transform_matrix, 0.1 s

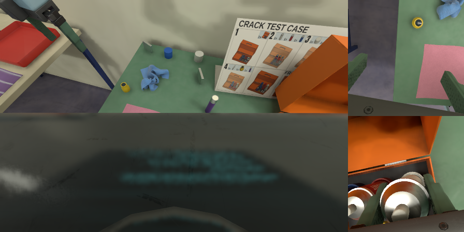R 186 -830 170, 37 -11 -92, -28 -96 0, 52. L 465 319 300, 7 -4 -100, -42 -91 0, 110. Base. Head 0 66. Camera 127 0 520, 41 0 -91, 0 -100 0
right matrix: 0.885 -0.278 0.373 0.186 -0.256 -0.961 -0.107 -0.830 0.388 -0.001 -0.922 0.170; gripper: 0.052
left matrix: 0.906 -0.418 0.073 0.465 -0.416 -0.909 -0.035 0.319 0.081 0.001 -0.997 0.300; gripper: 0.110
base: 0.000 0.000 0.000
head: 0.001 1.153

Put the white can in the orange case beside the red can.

right matrix: 0.885 -0.279 0.372 0.187 -0.257 -0.960 -0.107 -0.830 0.387 -0.001 -0.922 0.164; gripper: 0.042
left matrix: 0.906 -0.418 0.073 0.465 -0.416 -0.909 -0.035 0.319 0.081 0.002 -0.997 0.300
head: 0.004 1.150
